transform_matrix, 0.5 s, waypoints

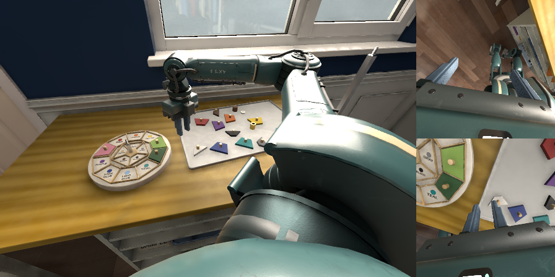R 425 -368 111, 2 0 -100, -1 -100 0, 25. L 276 311 423, 0 0 -100, 0 -100 0, 110. Base. Head -52 40. Camera 81 -67 447, 47 -60 -64, -79 -61 0
right matrix: 1.000 -0.011 0.024 0.425 -0.011 -1.000 0.000 -0.368 0.024 0.000 -1.000 0.111; gripper: 0.025
left matrix: 1.000 0.000 0.000 0.276 0.000 -1.000 0.000 0.311 0.000 0.000 -1.000 0.423; gripper: 0.110
base: 0.000 0.000 0.000
head: -0.909 0.699

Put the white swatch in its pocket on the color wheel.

right matrix: 0.999 -0.038 0.000 0.390 -0.038 -0.999 0.003 -0.400 0.000 -0.003 -1.000 0.081
left matrix: 1.000 0.000 0.001 0.276 0.000 -1.000 0.000 0.312 0.001 0.000 -1.000 0.423
